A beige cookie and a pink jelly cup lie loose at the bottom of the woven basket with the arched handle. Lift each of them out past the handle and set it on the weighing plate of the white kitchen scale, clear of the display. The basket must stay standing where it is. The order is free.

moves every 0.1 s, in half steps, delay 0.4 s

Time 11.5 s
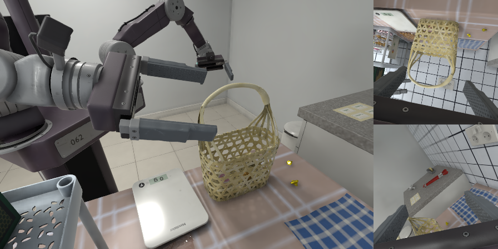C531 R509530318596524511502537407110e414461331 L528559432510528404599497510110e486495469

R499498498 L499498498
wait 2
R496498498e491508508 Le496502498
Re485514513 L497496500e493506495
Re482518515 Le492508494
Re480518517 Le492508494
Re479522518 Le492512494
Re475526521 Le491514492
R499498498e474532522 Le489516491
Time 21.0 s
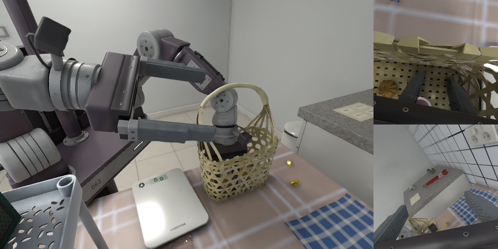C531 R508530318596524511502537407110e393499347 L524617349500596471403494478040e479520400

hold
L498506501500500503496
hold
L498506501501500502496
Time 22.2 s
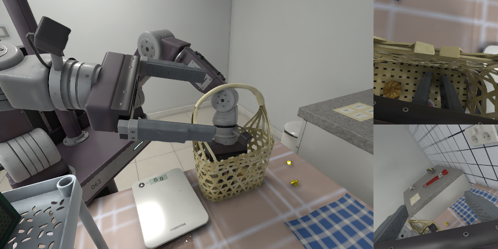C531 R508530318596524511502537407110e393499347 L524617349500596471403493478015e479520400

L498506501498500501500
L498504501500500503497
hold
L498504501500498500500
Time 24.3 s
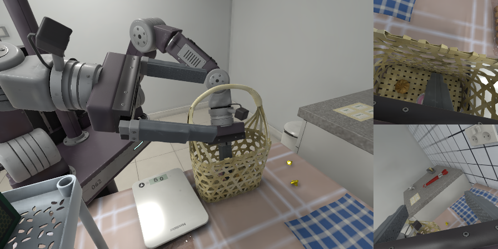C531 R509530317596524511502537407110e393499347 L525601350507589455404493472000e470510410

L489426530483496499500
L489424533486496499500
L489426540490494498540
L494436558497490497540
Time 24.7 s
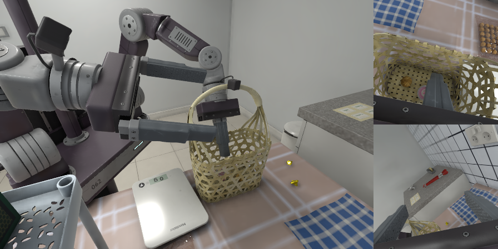C531 R508530318596524511502537407110e393499347 L523585355511583445405493469000e460503419

L498450575502486496540
L503470591505482496540
L508488603507480496540
L510502609510478497532
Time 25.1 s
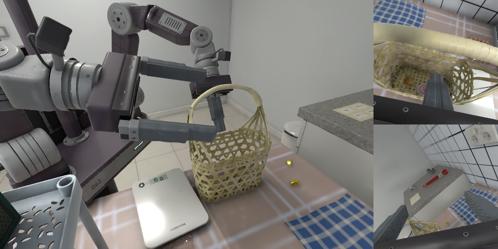C531 R508530318596524511502537407110e393499347 L521569364516577438406492466024e450500425

L512512610513476497500
L512516608513476497500
L511516600513478497500
L509514576512482498500
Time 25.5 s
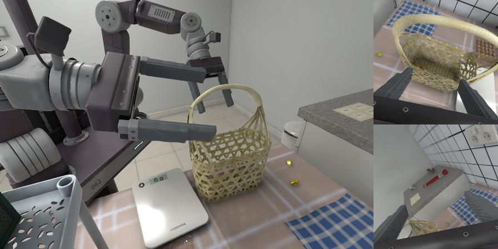C531 R508530318596524511502537407110e393499347 L521564383527578443412496453103e440499429

L506510550507488499500
L503506526504494499500
hold
hold
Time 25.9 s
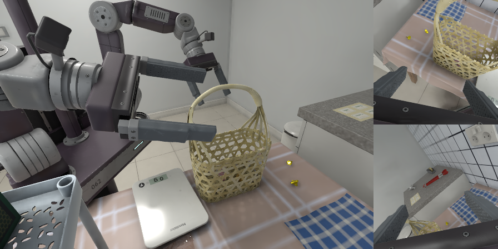C531 R508530318596524511502537407110e393499347 L523566405537581454420502440110e436499429

hold
hold
hold
R500500500e503488497 Le503488500
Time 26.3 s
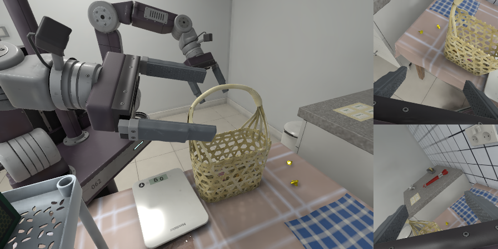C531 R508530318596524511502537407110e393499347 L523567409539582458423504437110e435499429

Re505478496 L500500500e506478500
Re506474495 Le507474502
Re508472494 Le508472501
R499502498e509466492 Le508468501
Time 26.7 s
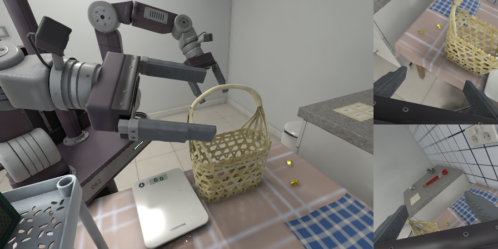C531 R508530318596524511502536407110e393498347 L523567409539582458423504437110e435498429

Re512462490 Le511462501
Re514460488 Le514460501
Re515458487 Le517458501
R500500500e517458486 Le518458503
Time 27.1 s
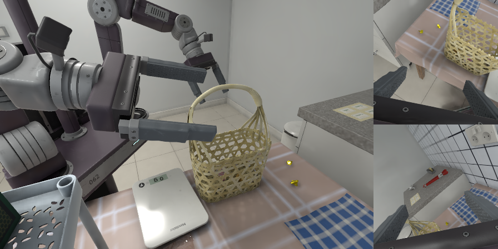C531 R508530318597524511502537407110e395492346 L523567409539582458423504437110e437492429

Re518458485 Le521458503
Re520458483 Le521460503
Re521460482 Le524460504
Re523460481 Le525460502
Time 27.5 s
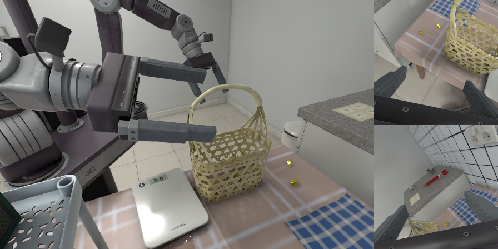C531 R508530318597524511502537407110e398483343 L523568409539582458423504437110e441483430

Re523464481 Le525464502
Re521468482 Le523468502
R500498500e518474485 Le520474502
Re515478487 Le517478501
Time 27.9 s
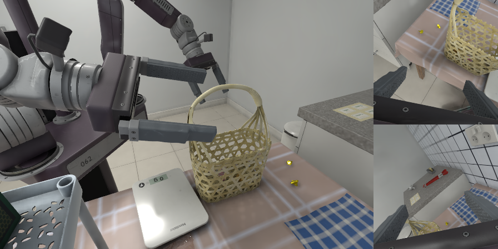C531 R508530318597524511502537407110e403474340 L523568409539582458423504437110e446474431

R498498501e512484490 Le513482503
Re508488494
L498496501
hold
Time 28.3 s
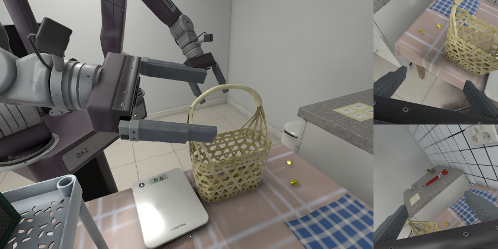C531 R509530318596524511502537407110e407468336 L523568409539582458423504437110e451469431

hold
hold
R501500504493496501500
R505504509484490500500
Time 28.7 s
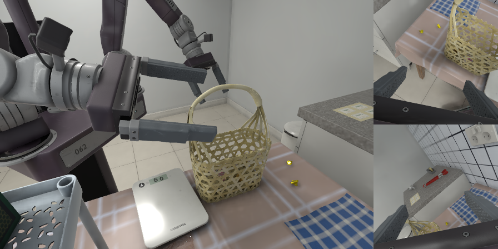C531 R509530318596524511502537407110e409467336 L523567410539582458423504437110e452467431

R510508515472480500500
R514510520460472499460
R515516527449466498460
R519518531439460496460
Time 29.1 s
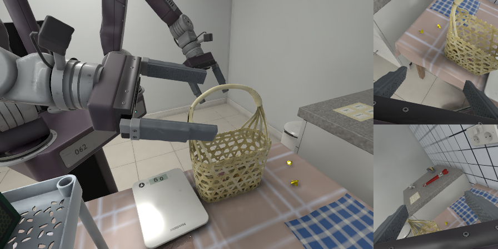C531 R509531319596525513505531405110e409467335 L523567410539582458423504437110e452467431

R520520533437456493478
R519520531435454491500
R516518528437452490500
R515518527437452487500
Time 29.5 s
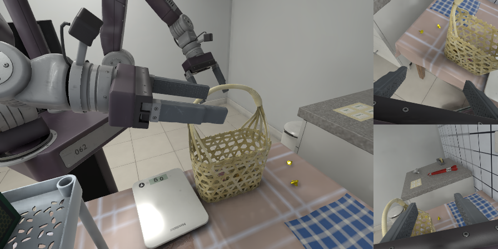C531 R513534324592530526529496404070e414468332 L523567410539582458423504437110e452467431

R515518527439450483500
R513518525441450482500
R512518524442450481500
R512518524444448477500
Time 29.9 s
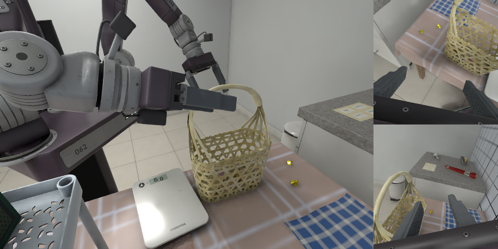C531 R517539331583539541556452433050e420471329 L523567410539582458423504437110e452467431

R512518524445446475500
R511518522447446474500
R511518522450446474500
R510518521450444474500
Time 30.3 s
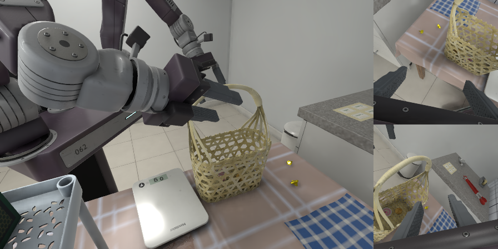C531 R520543336572547552562423484050e426474327 L523567410539582458423504437110e452467431

R510518521451442473500
R508518522454442470500
R507520520456442469500
R505520519457440471500
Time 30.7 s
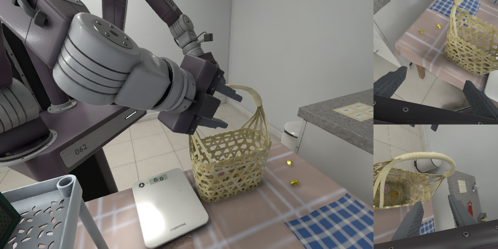C531 R522547341559556559541417538050e433478326 L523567410539582458423504437110e452467431

R505520519457438471500
R505522519460438471500
R505522519463436471500
R504522517463434471500
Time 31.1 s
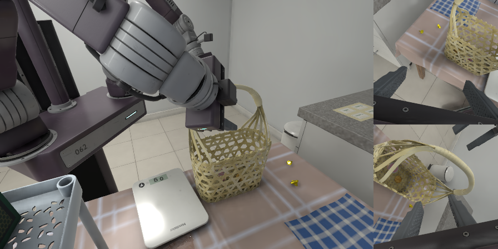C531 R524552345545564562498431572050e440483326 L523567410539582458423504437110e452467431

R503524516464434473500
R503524516465434474500
R503524516465432474500
R502524514467432476500
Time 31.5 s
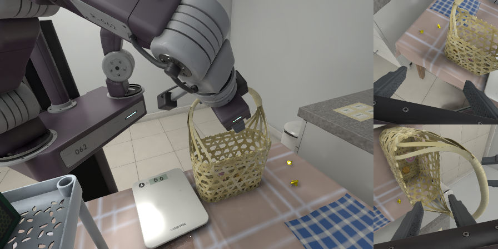C531 R526557349530574561448459575050e447489327 L523567410539582458423504437110e452467431

R500524513468430477500
R499524511469430479500
R499524511472430482500
R499522511473432483500
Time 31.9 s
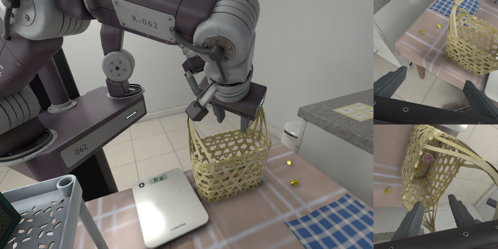C531 R527562352516584552411489545050e454496331 L523567410539582458423504437110e452467431

R498520510476440486500
R498514507480450488500
R498510504485464492500
R497506503491476495500
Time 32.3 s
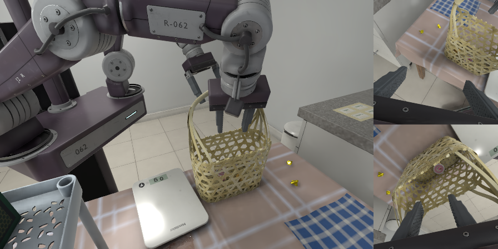C531 R527568355504592539400507495050e461505336 L523567410539582458423504437110e452467431

hold
hold
R499498498500500500500
hold
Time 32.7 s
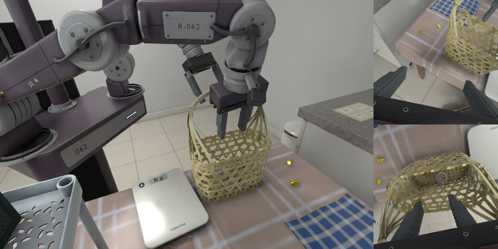C531 R527570356501596529407511465050e463509340 L523567410539582458423504437110e452467431

R497500500
hold
hold
hold
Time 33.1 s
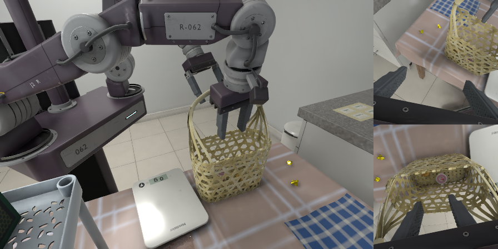C531 R527571356500596528407511464050e463510340 L523567410539582458423504437110e452467431

hold
R496496498
hold
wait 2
R496510501
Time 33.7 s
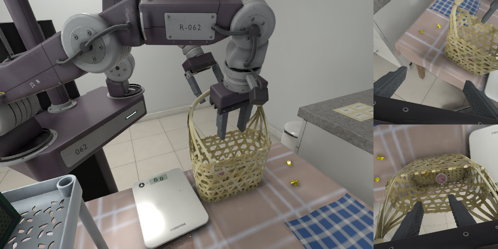C531 R527571356500596528407511464050e463509340 L523567410539582458423504437110e452467431

R494524502498500501500
R494542505498500504500
R494560505498502504500
R494572508495502504500
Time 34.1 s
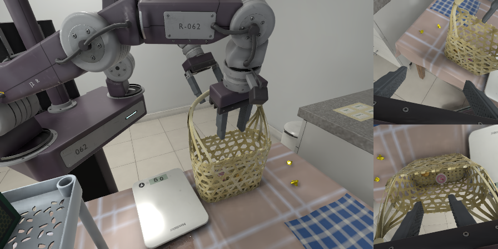C531 R527571356500596528407511464050e463508340 L523567410539582458423504437110e452467431

R491574511495502504500
R491574511495500504500
R489574509495502504500
R489572509494502502500
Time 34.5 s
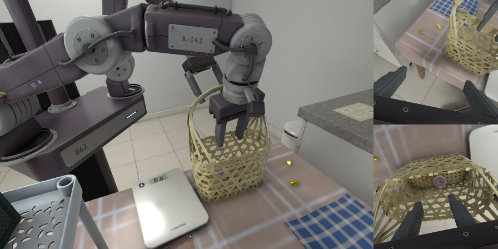C531 R526582357498596527407508465050e464511342 L524567410539582458423504437110e452467431

R491566508496502501500
R492558506497502500500
R493550504499504498500
R494540502
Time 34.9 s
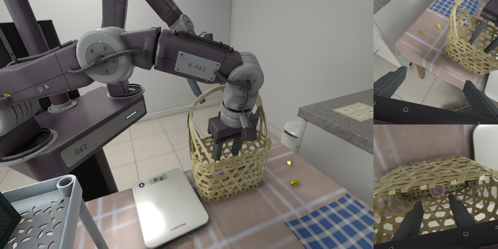C531 R524598359495597523406503465050e466517344 L523567410539582458423504437110e452467431

R497530503500502497500
R498518501500502497500
R499510498
R499504498
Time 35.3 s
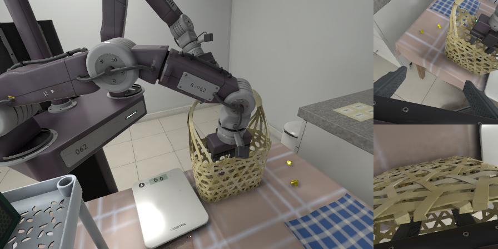C531 R523610361495597522406502467050e467521345 L523567410539582458423504437110e452467431

hold
R497498500502500499496
hold
hold
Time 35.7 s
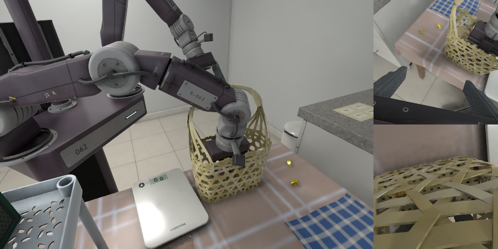C531 R523615361496598522405503468050e467522345 L523567410539582458423504437110e452467431

R499498498500500500496
hold
R497498500500500500496
hold
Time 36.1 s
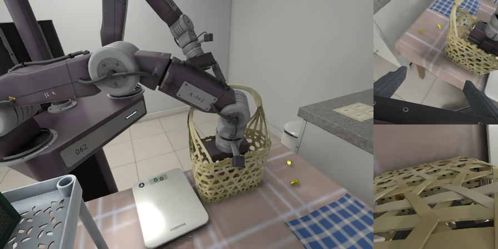C531 R523615361496597522405504468046e467521345 L523567410539582458423504437110e452467431

R497498500500500500496
hold
R499498498500500500496
hold
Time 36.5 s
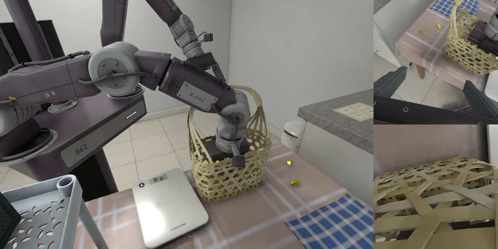C531 R523615361496597522405504468038e467521345 L523567410539582458423504437110e452467431

hold
hold
R497494500
R497488500
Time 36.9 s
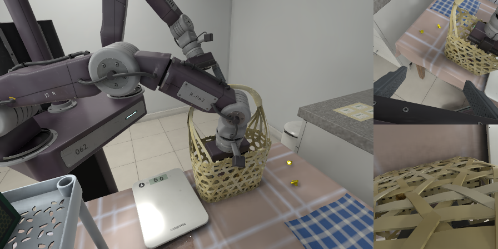C531 R523614361496597522405503468038e467522345 L523567410539582458423504437110e452467431

R499478498498498501500
R497468497
R499454496500498500500
R502444493501496502500
R505436493503496500500
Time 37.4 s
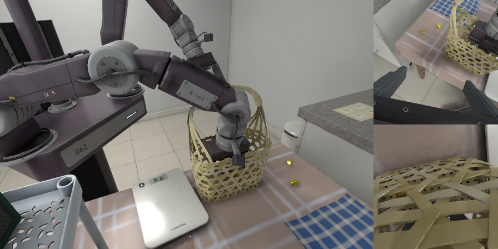C531 R523612361496597522405503468038e467521345 L523567410539582458423504437110e452467431

R506432492504498499500
R507426489505498496500
R504426489505498496500
R504426489505498496500
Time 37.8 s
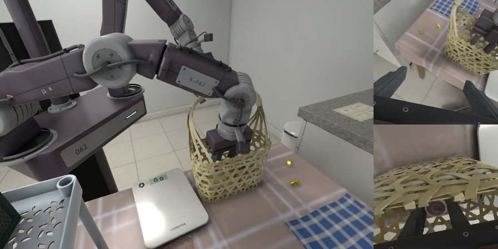C531 R524601360495597522406503466038e466517344 L523567410539582458423504437110e452467431

R504428489505498496500
R501430489505498496500
R499436490
R498450494503500497500
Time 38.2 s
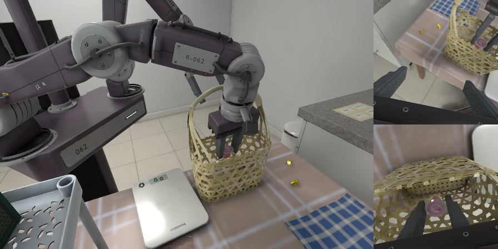C531 R526586358498597525407507465038e464511342 L523567410539582458423504437110e452467431

R497468497
R499484498
hold
R497498500
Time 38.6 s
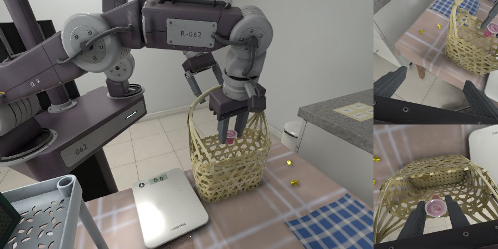C531 R526573356500596528407510464038e463508340 L523567410539582458423504437110e452467431

hold
hold
R495486491
R489474481500498497500
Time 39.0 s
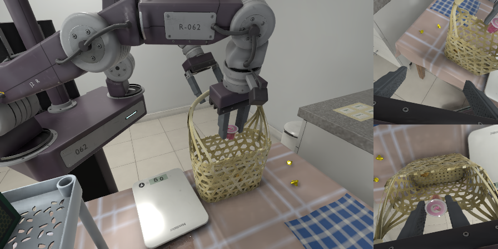C531 R526571356500596528407510464038e463509340 L524567410539582458423504437110e452467431

R477462460498496494500
R466460440496496495500
R451474426496492498500
R437496422496490501500
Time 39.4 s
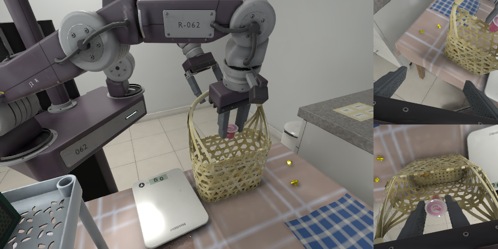C531 R526568354500596528408511464038e462506339 L524567410539582458423504437110e452467431

R430520428496490501500 L499500498
R423536439495488504500
R418548452495486507500
R417556463495488507500
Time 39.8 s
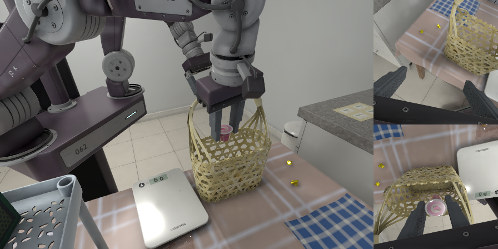C531 R517563339502596526410513459038e453494333 L523567410539582458423504437110e452467431

R417564473497488505500
R419568482497488505500
R422574487497488505500
R428576492497490505500
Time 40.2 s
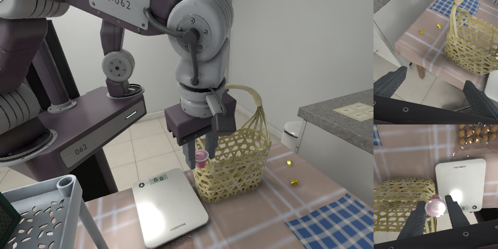C531 R501574328497597524414509451038e445486330 L524568409539582458423504437110e452467431

R438580495498492504500
R449582496497494503500
R465574498
R479562500497498500500
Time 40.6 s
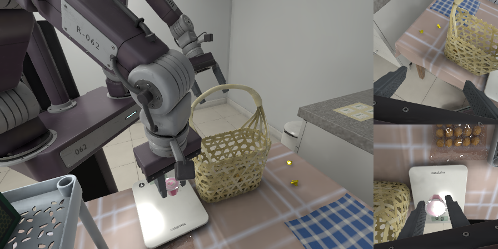C531 R484590325491597522418505443038e443485327 L523568410539582458423504437110e452467431

R490546501
R496532501
R497518500
R497510500
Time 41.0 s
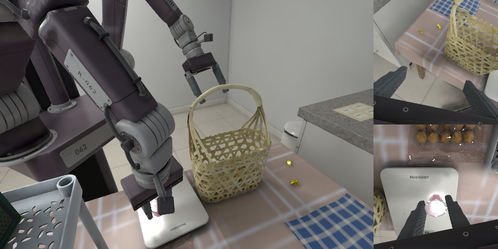C531 R477606324489597520419503441038e447490325 L523568409539582458423504437110e452467431

R500504500
hold
hold
R497498500
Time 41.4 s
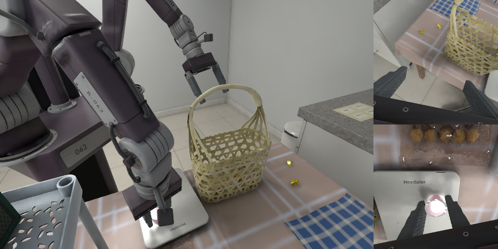C531 R476611324489597520420503441038e449492324 L523568410539582458423504437110e452467431

R497500500500498500516
hold
R498498501500500500500
hold
R499496498
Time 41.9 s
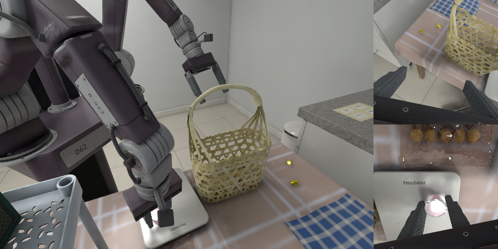C531 R476612324489597520420503440038e450493324 L523568410539582458423504437110e452467431

R499488498
R500474497
R502454496
R506436495
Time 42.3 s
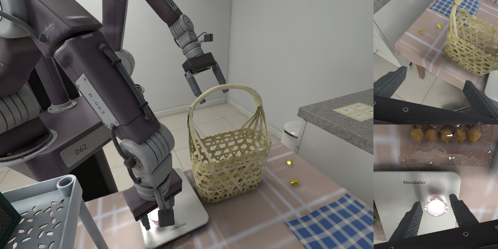C531 R476611324489597520420503440054e450493324 L523568410539582458423504437110e452467431

R517420496502504499500
R531410497502506499500
R550408500503510497500
R565412506503512497500
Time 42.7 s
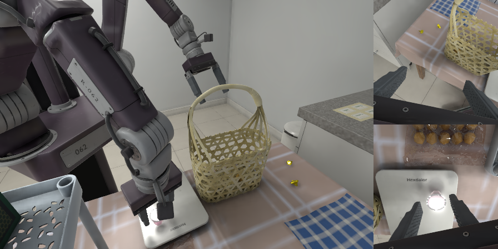C531 R477602323490598520420503440054e445488325 L523568409539582458423504437110e452467431

R575420515505516496500
R583426522503516495516
R588432530503518495500
R589438540505518493500
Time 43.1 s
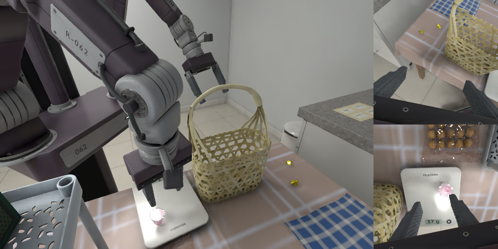C531 R487583324493597521416506446054e441483328 L523567410539582458423504437110e452467431

R589446550504518492500
R587454557504518492500
R583470568506520495500
R576490578507518496500
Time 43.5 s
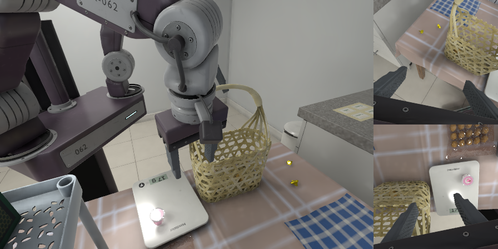C531 R505569330499597524410510457070e446487330 L523568410539582458423504437110e452467431

R563516578507516499500
R548536572506512500500
R533542555504508499500
R520534536504504499500
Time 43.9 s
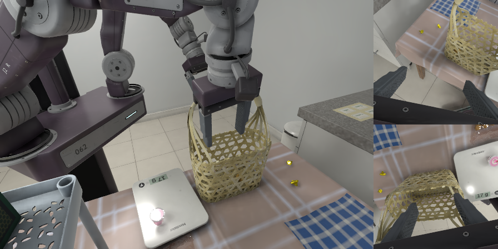C531 R523562344505596526406514470070e456497335 L523568410539582458423504437110e452467431

R508518516
R501506504
hold
hold
